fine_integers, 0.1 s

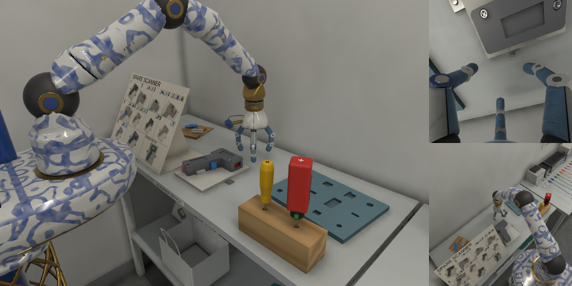R 595 -120 853, 1 0 -100, 76 65 1, 89, tips 0 -52 147, 46 26 147, -46 26 147. Base. Camera -73 -743 1303, 57 71 -42, 77 -64 -5
59487,-11970,85300,13052,28487,40,8924,0,-5242,14697,4571,2601,14670,-4588,2622,14666,0,0,0

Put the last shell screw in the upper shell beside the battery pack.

59587,-12089,84582,9716,29791,-30,8982,0,-5268,14697,4606,2614,14671,-4622,2637,14667,0,20,0
